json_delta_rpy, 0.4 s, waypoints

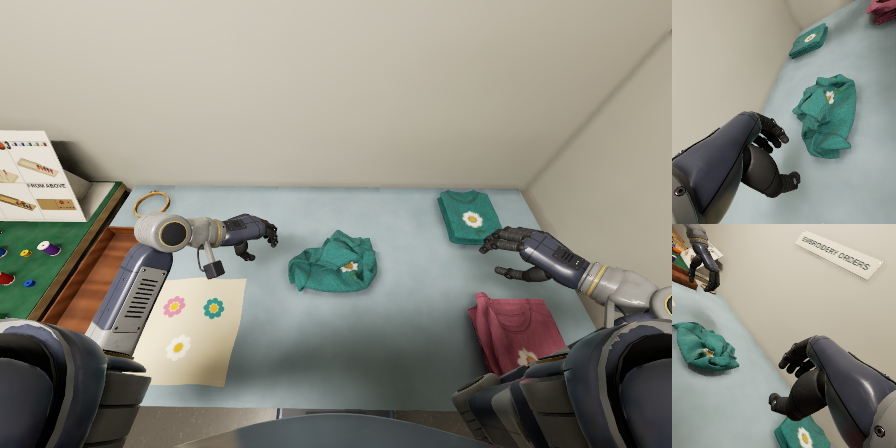R 342 -335 262, 38 33 -87, 67 55 50, 39, tips 15 21 124, 21 75 125, 4 76 125, -13 75 122, -28 78 109. L 413 191 178, 5 -6 -100, -65 76 -8, 46, tips 15 -17 124, 21 -78 125, 4 -78 125, -13 -76 122, -28 -78 110. Base. Head 0 55. Camera 104 0 735, 57 0 -82, 0 -100 0

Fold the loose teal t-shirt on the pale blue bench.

{"right": {"position": {"x": 17.7, "y": 11.8, "z": -5.1}, "rotation": {"roll": -1.5, "pitch": 1.9, "yaw": 1.0}, "thumb": {"thumb_x": -0.7, "thumb_y": -1.3, "thumb_z": 0.8}, "index": {"index_x": 0.0, "index_y": -0.4, "index_z": 0.8}, "middle": {"middle_x": 0.5, "middle_y": -1.6, "middle_z": 1.0}, "ring": {"ring_x": 0.0, "ring_y": -0.6, "ring_z": 0.0}, "little": {"little_x": 0.0, "little_y": -0.3, "little_z": 0.0}}, "left": {"position": {"x": 3.8, "y": -3.8, "z": -0.7}, "rotation": {"roll": -0.8, "pitch": 0.7, "yaw": 5.2}, "grip": 0.31, "thumb": {"thumb_x": 0.0, "thumb_y": -5.8, "thumb_z": -0.2}, "index": {"index_x": 0.0, "index_y": 4.6, "index_z": 0.1}, "middle": {"middle_x": 0.0, "middle_y": 3.5, "middle_z": 0.0}, "ring": {"ring_x": 0.0, "ring_y": 1.2, "ring_z": 0.0}, "little": {"little_x": 0.0, "little_y": 1.0, "little_z": 0.0}}, "base": {"forward": 0.0, "left": -0.2, "turn_left": 0.0}}
